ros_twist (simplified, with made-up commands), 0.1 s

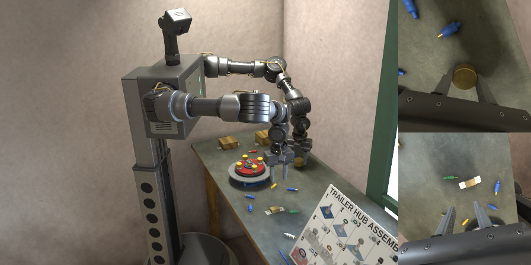R 499 -141 142, 0 -1 -100, -90 -43 0, 40. L 569 184 37, 0 0 -100, 97 -24 0, 46. Base. Camera 607 -1437 971, -28 86 -43, 96 27 -9

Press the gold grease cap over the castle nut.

right_twist: {linear: {x: 0.000, y: 0.000, z: 0.000}, angular: {x: 0.00, y: 0.00, z: 0.00}}
right_gripper: {position: 0.040}
left_twist: {linear: {x: -0.067, y: -0.043, z: 0.184}, angular: {x: 0.00, y: 0.00, z: 0.00}}
left_gripper: {position: 0.040}
cmd_vel: {linear: {x: 0.000, y: 0.000}, angular: {z: 0.00}}
